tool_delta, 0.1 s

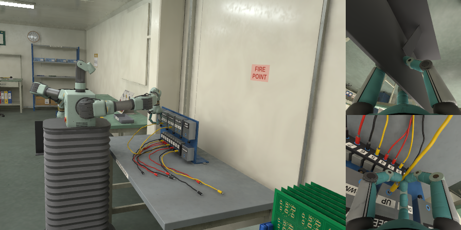R -95 464 2128, 10 99 5, -46 0 89, 5, tips 0 -12 133, 10 7 132, -7 5 133. L -938 599 2451, -12 97 23, 41 25 -87, 0, tips 0 7 146, 5 -6 146, -4 -6 145. Base. Camera 650, 1 18 98, 100 -6 0

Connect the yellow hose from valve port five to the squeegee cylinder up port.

R495499502500500500495t500504498i497497498m506496496 L500500496500500500558t500463468i460526451m538526454
